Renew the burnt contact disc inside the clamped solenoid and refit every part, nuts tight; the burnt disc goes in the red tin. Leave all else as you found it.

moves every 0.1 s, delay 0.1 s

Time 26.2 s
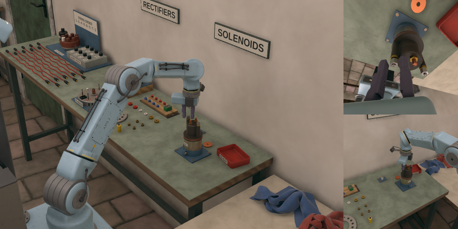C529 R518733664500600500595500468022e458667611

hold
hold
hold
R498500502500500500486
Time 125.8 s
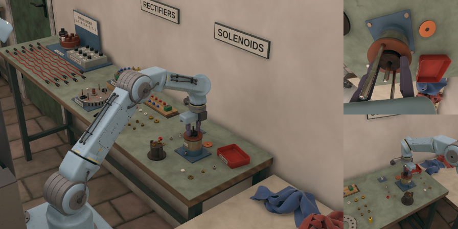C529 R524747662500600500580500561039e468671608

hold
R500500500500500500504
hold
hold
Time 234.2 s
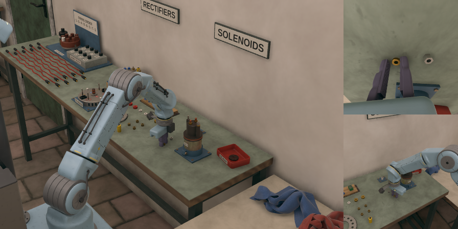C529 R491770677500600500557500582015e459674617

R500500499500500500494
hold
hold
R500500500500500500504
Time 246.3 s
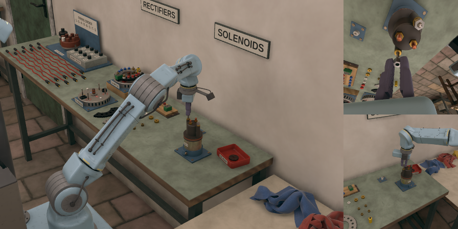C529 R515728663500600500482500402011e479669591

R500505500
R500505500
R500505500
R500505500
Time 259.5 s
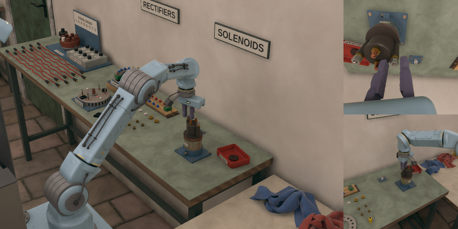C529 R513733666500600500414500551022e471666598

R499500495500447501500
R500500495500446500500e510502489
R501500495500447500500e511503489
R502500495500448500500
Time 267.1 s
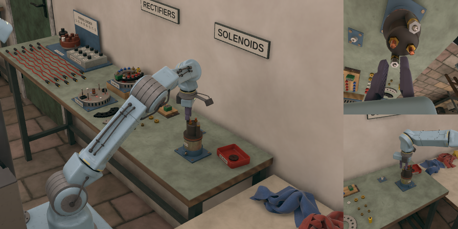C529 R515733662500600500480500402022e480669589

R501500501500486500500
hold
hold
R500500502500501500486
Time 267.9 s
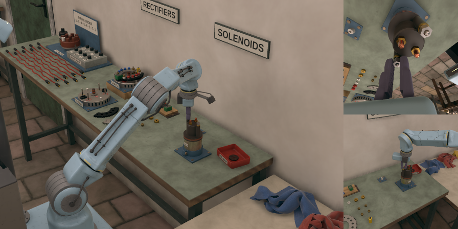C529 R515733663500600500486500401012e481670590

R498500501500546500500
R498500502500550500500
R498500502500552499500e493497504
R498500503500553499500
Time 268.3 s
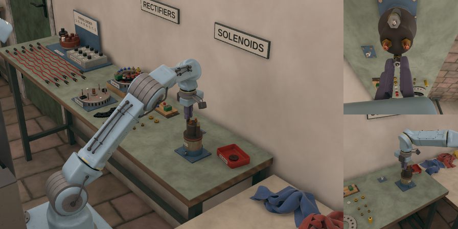C529 R514733664499600500426500433011e478669592

R499500503500553500500
R499500503500553500500
R500500503500553499500
R501500503500553499500
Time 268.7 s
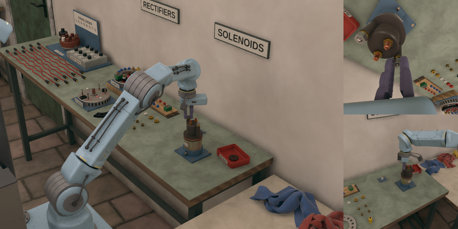C529 R514733665500600500400500506011e475667594

R501500503500553500500
R502500503500554500500
R502500503499553500500e495501507
R503500502499554500500
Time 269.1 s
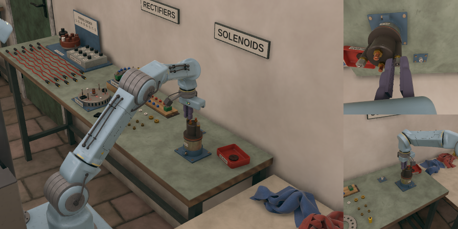C529 R514733666500600500434500575011e471666598

R503500502500556500500
R503500501500555499500
R503500500500556499500
R503500500500555500500
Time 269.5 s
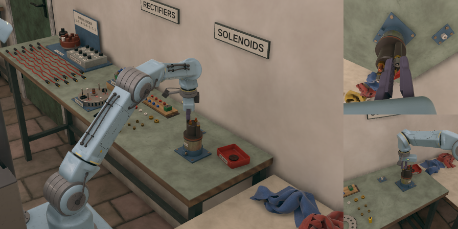C529 R515733666500600500511500599011e468666601

R503500499500555500500
R503500499500554500500
R502500498500556500500
R502500498499556499500e493499505
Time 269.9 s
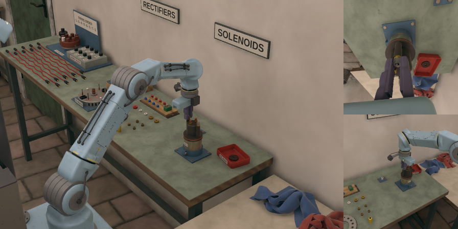C529 R516733666500600500580500559011e464666605

R501500498499555499500
R501500497500555500500
R500500498500552500500
R500500498500542500500
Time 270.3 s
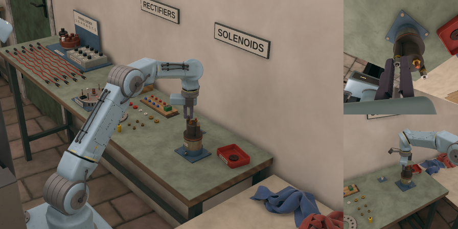C529 R517733665500600500598500481011e461666607

R500500499500529499500
R500500500500514499500
R500500500
hold
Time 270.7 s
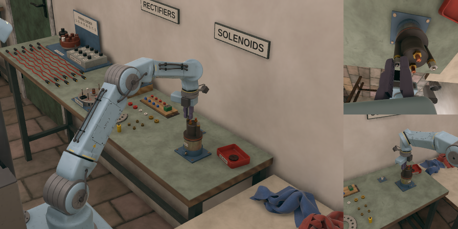C529 R517733664500600500585500448011e458666609

hold
R502500499500499500511
R503500499500497500500
R504500499500488500500
R503500501500475500500
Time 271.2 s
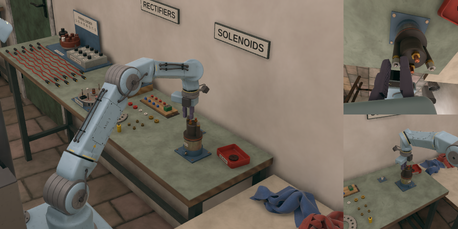C529 R517733664500600500588500452022e459666609

R502500503500461500500
R501500504500451500500
R500500505500446500500
R499500505500444501500
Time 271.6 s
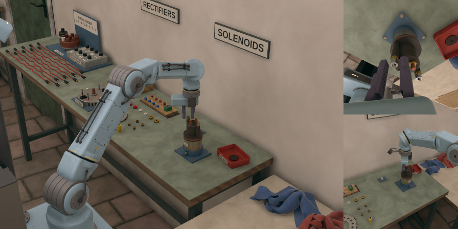C529 R518733665500600500599500511022e462666608

R498501505500444501500
R497500504500445500500
R495500503500445500500e509501492
R495500502500444500500
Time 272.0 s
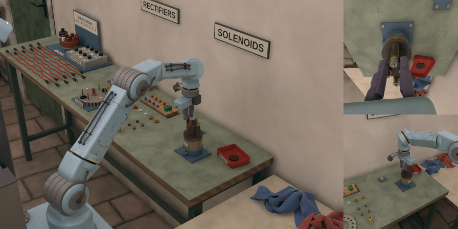C529 R517733667500600500558500581022e466667605

R496501501500445500500
R495500501500445500500
R494500499500445501500
R495500498500445501500
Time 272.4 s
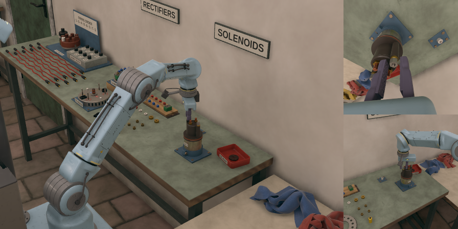C529 R515733668500600500480500598022e469667602

R495500497500444500500
R496500496500444500500
R497500496500445500500
R498500496500446500500e510501489
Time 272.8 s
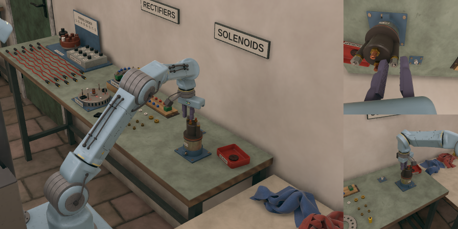C529 R513733666500600500414500551022e471667598

R499500495500447500500
R501500494500447500500
R501500495500447500500
R502500496500449501500
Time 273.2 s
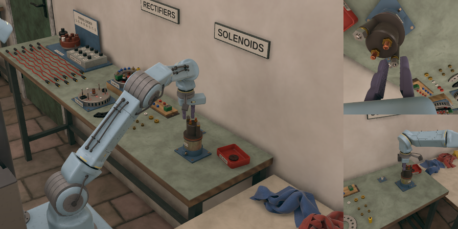C529 R513733664500600500403500474022e475667593

R503500496500448501500
R504500497500449500500
R503500498500450500500
R503500498500452501500e511506493
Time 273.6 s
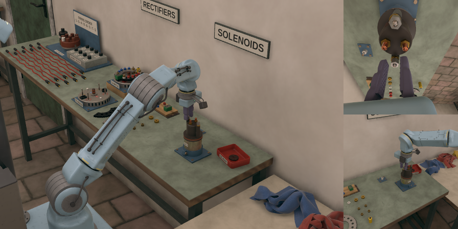C529 R514733662500600500448500414022e478668591

R504500498500460501500
R503500499500472500500
R501500501500487500500
hold
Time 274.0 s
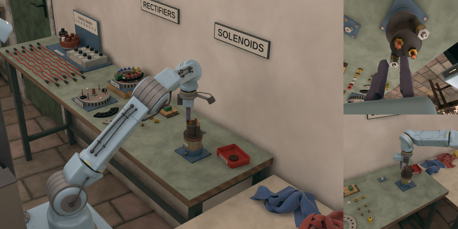C529 R515733662500600500497500400022e482670589

R501500500500500500500
hold
R500500501500500500478
R500500503
R499500504500504500500
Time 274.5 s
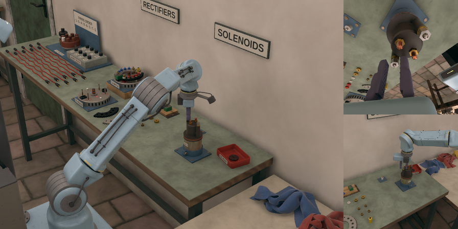C529 R515733662500600500498500400022e482670589

R499500503500515500500
R498500501500528500500
R498500501500540500500
R497500501500548500500
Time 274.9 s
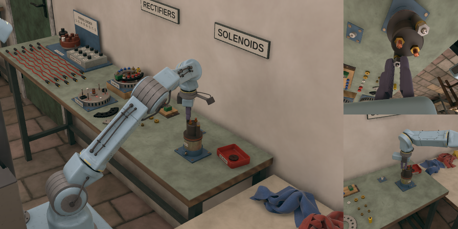C529 R515733663500600500476500403011e481670590

R498500502500551499500
R498500502500552499500e493497505
R498500503500551500500
R499500503500551500500
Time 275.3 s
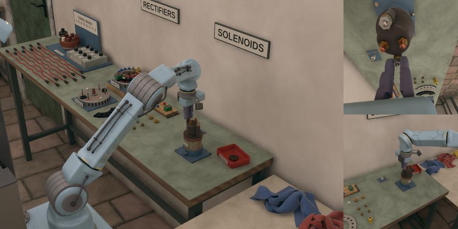C529 R514733664500600500417500445011e477668592

R499500503500552500500
R500500503500553500500
R501500503499553500500
R501500503499554500500
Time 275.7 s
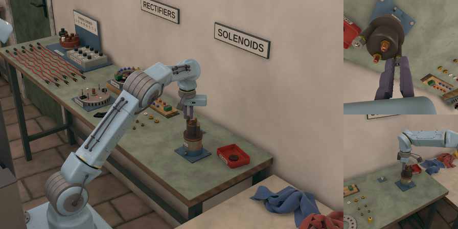C529 R514733665500600501402499519011e474667595

R502500503500554499500e494499507
R502500503500554499500
R503500502500553500500
R503500502500553500500
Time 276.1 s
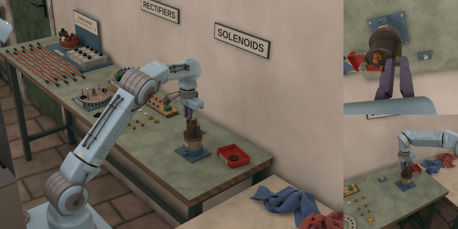C529 R515733666500600500447500585011e471667599

R503500501500554500500
R503500500500555500500
R503500500499553500500
R503500499499553500500
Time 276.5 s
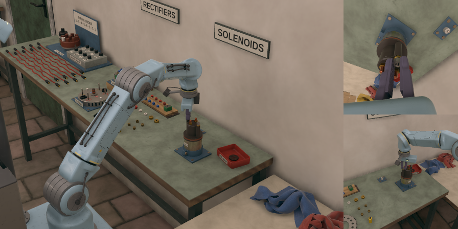C529 R516733666500600501524499597011e467666602

R502500499500549499500e495499504
R502500499500543499500
R502500499500536500500
R501500499500529500500
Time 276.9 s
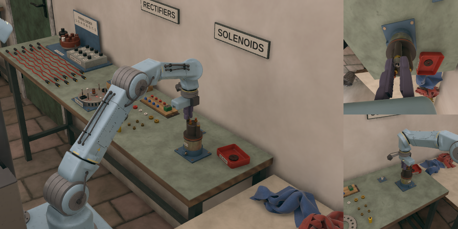C529 R516733666500600500582500557011e464666605

R501500499500523500500
R501500499500520500500
R501500499500517500500
R501500499500513500500
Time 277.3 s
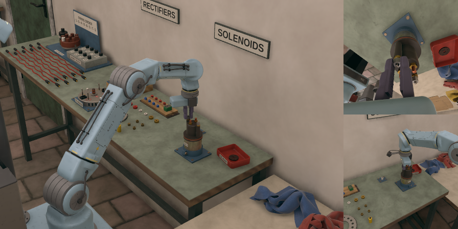C529 R517733665500600500597500523011e463666606

R500500500500507500500
hold
hold
R500500500500501500540
